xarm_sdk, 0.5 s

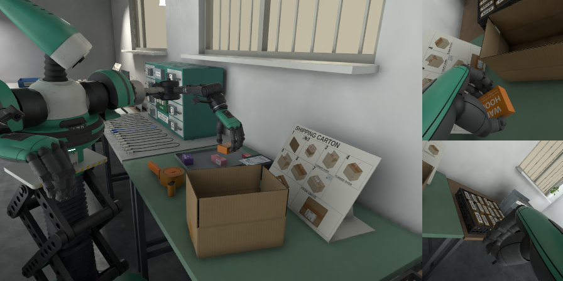R 490 -271 325, 38 18 -91, 82 39 42, 0, tips 13 43 123, 23 50 125, 3 50 126, -13 51 122, -27 53 109. L 482 352 221, -3 -2 -100, -97 23 3, 43, tips 15 -18 124, 21 -76 125, 4 -76 125, -12 -76 122, -27 -76 110. Base. Camera 957 -528 574, -50 81 -31, 85 53 1
right.set_servo_cartesian([489.5, -270.9, 325.1, 155.0, 0.0, 115.3])
right.set_gripper_position(0)
right.move_thumb(12.8, 42.8, 123.0)
right.move_index(22.6, 49.9, 125.4)
right.move_middle(3.2, 50.4, 125.5)
right.move_ring(-12.7, 50.6, 121.8)
right.move_little(-27.5, 53.2, 109.3)
left.set_servo_cartesian([482.5, 352.1, 221.3, 178.5, -1.5, -103.4])
left.set_gripper_position(383)
left.move_thumb(15.0, -17.6, 124.5)
left.move_index(21.0, -75.6, 124.9)
left.move_middle(4.3, -76.2, 124.9)
left.move_ring(-12.3, -76.1, 121.6)
left.move_little(-27.3, -76.3, 109.6)
base.move(0.0, 0.0, 0.0)

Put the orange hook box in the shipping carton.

right.set_servo_cartesian([489.5, -271.2, 325.0, 155.0, 0.0, 115.4])
right.move_thumb(13.7, 44.1, 122.5)
right.move_index(21.9, 47.6, 124.5)
right.move_middle(3.5, 48.6, 124.6)
right.move_ring(-12.1, 50.7, 121.1)
right.move_little(-27.4, 53.2, 109.3)
left.set_servo_cartesian([574.3, 269.3, 238.7, 178.6, -0.9, -119.4])
left.set_gripper_position(254)
left.move_thumb(14.2, -34.9, 121.4)
left.move_index(20.8, -66.5, 123.4)
left.move_middle(4.3, -71.3, 123.9)
left.move_ring(-11.9, -72.6, 121.0)
left.move_little(-27.4, -75.5, 109.6)
base.move(-0.1, 0.0, 0.0)
